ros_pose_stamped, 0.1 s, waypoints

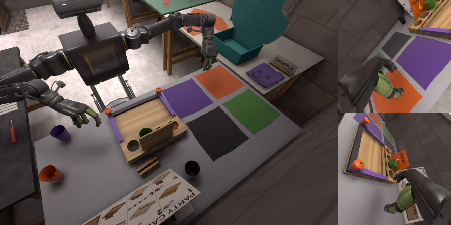R 416 -192 137, 42 -3 -90, 51 84 21, 79, tips 15 0 124, 24 94 125, 6 94 126, -10 41 66, -22 39 60. L 384 497 144, 0 0 -100, -93 36 0, 56, tips 15 -11 125, 24 -82 125, 6 -82 125, -10 -41 66, -21 -39 60. Base. Camera 882 -80 725, -46 31 -83, 54 84 1
right_pose: {position: {x: 0.4165, y: -0.1920, z: 0.1368}, orientation: {x: 0.282, y: 0.934, z: 0.049, w: 0.213}}
right_gripper: {position: 0.0787}
right_thumb: {thumb_x: 0.0149, thumb_y: 0.0000, thumb_z: 0.1243}
right_index: {index_x: 0.0241, index_y: 0.0937, index_z: 0.1254}
right_middle: {middle_x: 0.0064, middle_y: 0.0938, middle_z: 0.1256}
right_ring: {ring_x: -0.0102, ring_y: 0.0406, ring_z: 0.0664}
right_little: {little_x: -0.0215, little_y: 0.0394, little_z: 0.0595}
left_pose: {position: {x: 0.3837, y: 0.4970, z: 0.1443}, orientation: {x: 0.566, y: -0.824, z: 0.000, w: 0.001}}
left_gripper: {position: 0.0563}
left_thumb: {thumb_x: 0.0154, thumb_y: -0.0110, thumb_z: 0.1246}
left_index: {index_x: 0.0239, index_y: -0.0821, index_z: 0.1254}
left_middle: {middle_x: 0.0061, middle_y: -0.0824, middle_z: 0.1254}
left_ring: {ring_x: -0.0097, ring_y: -0.0405, ring_z: 0.0657}
left_little: {little_x: -0.0212, little_y: -0.0392, little_z: 0.0596}
base: {forward: 0.0000, left: 0.0000, turn_left: 0.000}

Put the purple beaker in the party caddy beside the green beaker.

right_pose: {position: {x: 0.3826, y: -0.2467, z: 0.1356}, orientation: {x: 0.259, y: 0.941, z: 0.052, w: 0.210}}
right_gripper: {position: 0.0789}
right_thumb: {thumb_x: 0.0150, thumb_y: -0.0003, thumb_z: 0.1243}
right_index: {index_x: 0.0240, index_y: 0.0939, index_z: 0.1254}
right_middle: {middle_x: 0.0064, middle_y: 0.0940, middle_z: 0.1256}
right_ring: {ring_x: -0.0102, ring_y: 0.0406, ring_z: 0.0650}
right_little: {little_x: -0.0208, little_y: 0.0395, little_z: 0.0590}
left_pose: {position: {x: 0.3846, y: 0.4975, z: 0.1438}, orientation: {x: 0.561, y: -0.828, z: 0.002, w: 0.003}}
left_gripper: {position: 0.0561}
left_thumb: {thumb_x: 0.0155, thumb_y: -0.0111, thumb_z: 0.1247}
left_index: {index_x: 0.0238, index_y: -0.0822, index_z: 0.1254}
left_middle: {middle_x: 0.0061, middle_y: -0.0826, middle_z: 0.1254}
left_ring: {ring_x: -0.0097, ring_y: -0.0406, ring_z: 0.0659}
left_little: {little_x: -0.0209, little_y: -0.0392, little_z: 0.0597}
base: {forward: 0.0001, left: -0.0001, turn_left: 0.000}
